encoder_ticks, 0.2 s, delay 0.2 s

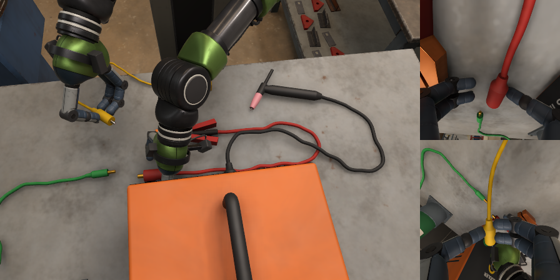R joints -19 -36 127 129 53 80, 371 -211 139, 42 1 -91, -73 60 -33, 10, tips 0 -14 130, 12 13 130, -12 13 130. L joints -45 5 76 154 43 69, 443 -138 5, 2 -35 -94, 100 6 0, 44, tips 0 32 130, 12 -28 130, -12 -30 131. Torso joints 813. Base. Camera 641 -65 617, -39 8 -92, 14 99 3
1828,1640,3495,3511,2647,2963,10,0,-14,130,12,13,130,-12,13,130,1540,2105,2914,3800,2532,2829,44,0,32,130,12,-28,130,-12,-30,131,813,0,0,2048

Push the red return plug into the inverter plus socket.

1828,1640,3495,3512,2647,2962,0,0,1,121,12,-5,116,-12,-3,119,1540,2105,2913,3799,2530,2830,39,0,34,131,12,-21,130,-12,-21,131,813,0,0,2048
